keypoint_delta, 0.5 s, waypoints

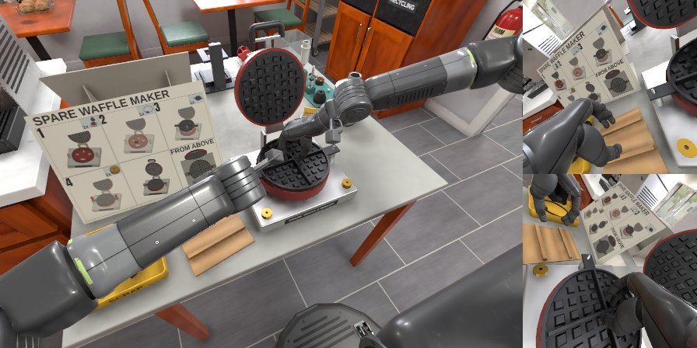R 90 493 472, -2 100 -2, -94 -1 35, 19, tips 14 31 125, 23 65 125, 6 64 125, -10 43 56, -22 42 51. L -96 484 307, 0 100 0, 68 0 -73, 36, tips 15 -21 125, 24 -72 125, 7 -72 125, -10 -40 66, -21 -39 60. Base. Camera 1394, 0 77 64, 100 0 0

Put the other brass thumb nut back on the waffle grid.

R538470489523500507479500494t501489500i501509500m500509500r500498506l501498505 L544514508503500496496499503t500500500i500500500m500499500r500500500l500500499 B500500500
